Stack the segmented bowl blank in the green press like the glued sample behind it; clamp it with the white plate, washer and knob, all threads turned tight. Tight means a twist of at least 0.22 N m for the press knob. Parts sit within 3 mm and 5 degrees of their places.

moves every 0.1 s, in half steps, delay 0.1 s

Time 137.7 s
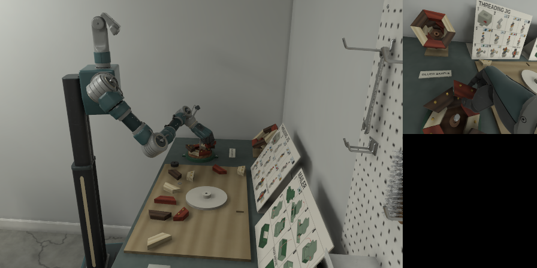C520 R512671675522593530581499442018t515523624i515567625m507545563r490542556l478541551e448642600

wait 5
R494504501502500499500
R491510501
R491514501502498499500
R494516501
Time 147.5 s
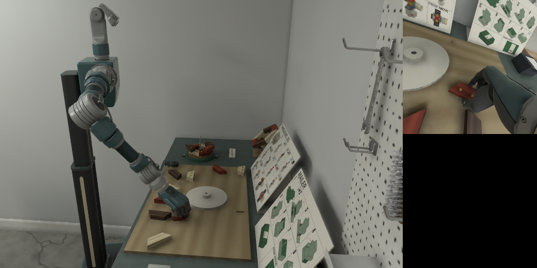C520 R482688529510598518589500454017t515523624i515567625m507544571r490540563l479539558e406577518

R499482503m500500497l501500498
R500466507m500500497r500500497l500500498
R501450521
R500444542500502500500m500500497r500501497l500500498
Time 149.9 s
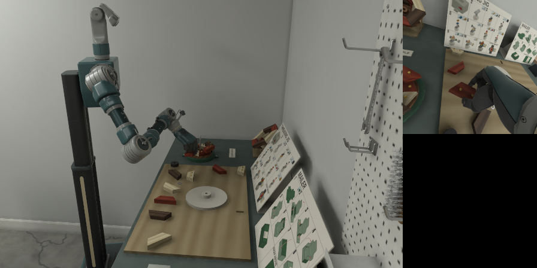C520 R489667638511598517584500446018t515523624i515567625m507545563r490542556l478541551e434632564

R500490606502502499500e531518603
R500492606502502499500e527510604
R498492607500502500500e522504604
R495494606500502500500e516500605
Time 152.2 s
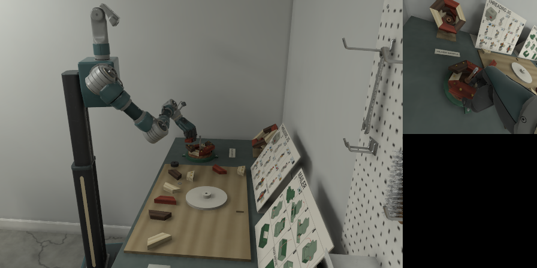C520 R486671693513598517581500442018t515523624i515567625m507545563r490542556l478541551e447632618

R503514498e510492496
R502516499e511494498
R501516497e511494498
R501512497e510492496
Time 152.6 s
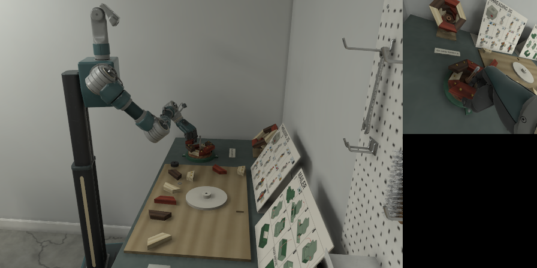C520 R487674693513598517581500442018t515523624i515567625m507545563r490542556l478541551e449630617

R500508500e511490498
R497506499e510490501
R497506499e510490501
R498506501e510490501
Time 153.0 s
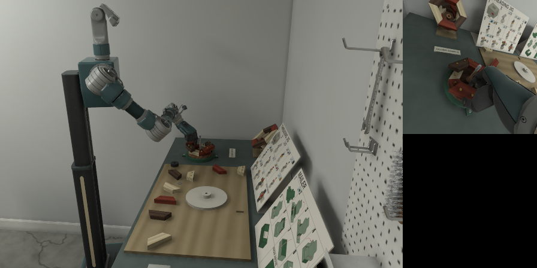C520 R488677692513598517581500442018t515523624i515567625m507545563r490542556l478541551e451628617

R498508501e508490502
R498508501e508492502
R498506501e506496501
R498504501e501498502
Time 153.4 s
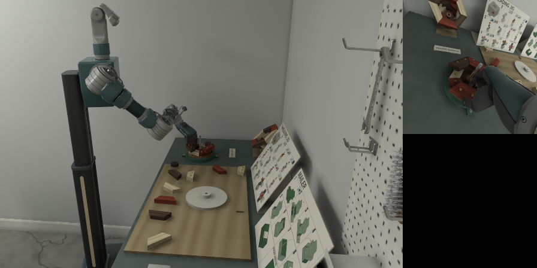C520 R488679692513598517581500442018t515523624i515567625m507545563r490542556l478541551e453626617

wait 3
Rt501508498i501492498
Rt500499500i500499500
Ri500501500
Rt500499500i500502500
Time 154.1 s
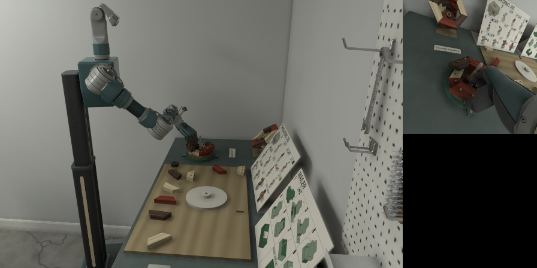C520 R488679692513598517581500442019t515523624i515567625m507545563r490542556l478541551e453626617

Rt500499500i500502500
Rt500498500i500503500
Rt500494500i500508500m500499504r500500503l500500502
Rt500495500m500499506r500499504l500499503
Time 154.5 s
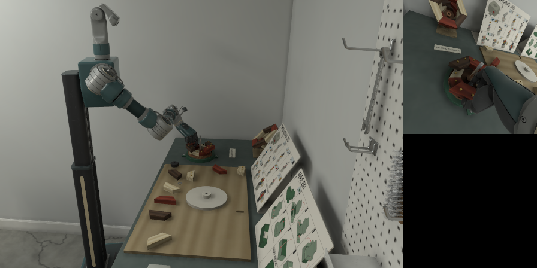C520 R488679692513598517581500442023t515520624i515571625m507545563r490542556l478541551e453626617

Rt500497500m499500506r500498508l501498506
Rm499500506r500499506
R496492498m500499505l501500504
R492478495m500499504r500500502l500500502
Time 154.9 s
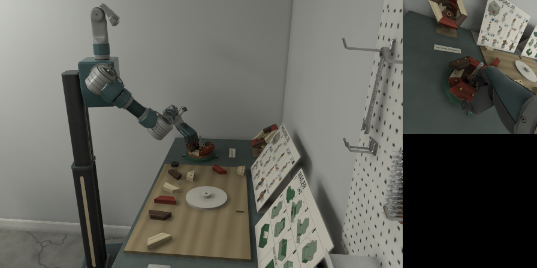C520 R488679692513598517581500442030t515516624i515577625m506544571r490540564l479539557e453626617

R491458489r500500502l500500502
R495440480500496500500
R503428467500494500500e529478463
R516422454500492500500e535468450
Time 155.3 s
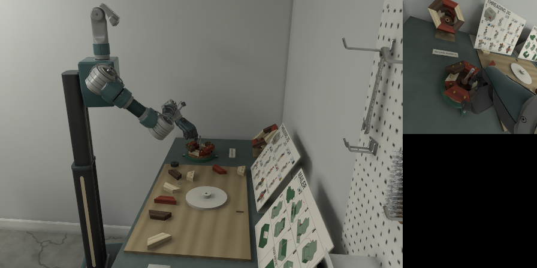C520 R487669689512598517582500443030t515516624i515578625m506543574r490540566l478539559e455625614

R534428441500490500500e534466437
R548442433500488500500e528466424
R560464430500486500500e522468418
R570488431497484499500
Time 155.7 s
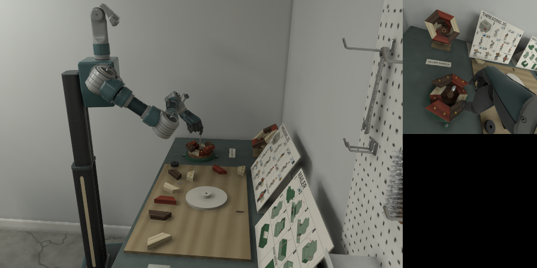C520 R495655676511598519587500450030t515516624i515578625m506543574r490540566l478539560e461618600

R574510433497486499500
R576524436500488500500
R576532441500488500500
R576534441500488500500e494484449
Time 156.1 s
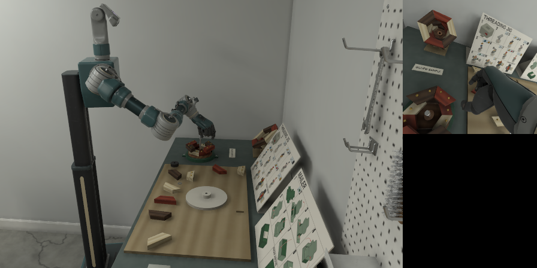C520 R512658661508598519591500459030t515516624i515578625m506543574r490540566l478539560e462614583

R575536442500488500500e496482455
R575534439501488497500e496486463
R574536440499488498500e496488472
R575534439499490498500
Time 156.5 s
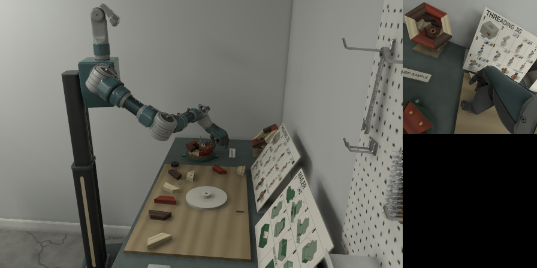C520 R529666647507598520595500468030t515516624i515578625m506543574r490540566l478539560e461610574

R575536442500490500500
R575536442500492500500
R566538447501494497500
R555542456501494497500
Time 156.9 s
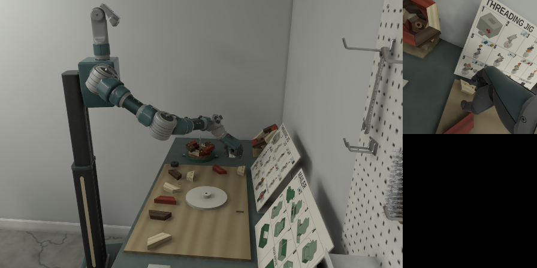C520 R545674634505598520597500475030t515516624i515578625m506543574r490540566l478539560e461609572

R538542470
R519536486500498500500
R507526496
hold
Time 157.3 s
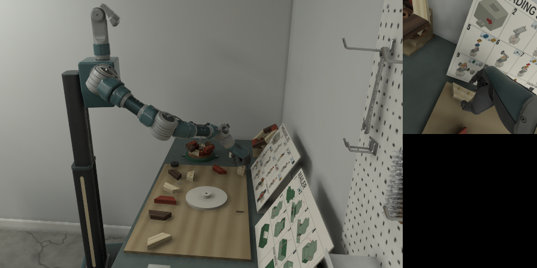C520 R553682628504598520598500478030t515516624i515578625m506543574r490540566l478539560e462610575

R497500502499500498500
hold
hold
hold
R497512502t500503500i500497500
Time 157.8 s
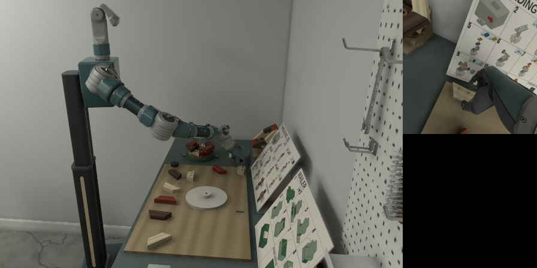C520 R553683627505598520598500478030t515516624i515578625m506543574r490540566l478539560e462611576

R496524500t500505500i500495500
R496526500i500495500
R497520502t500504500i500495500
R497512502t500504500i500495500
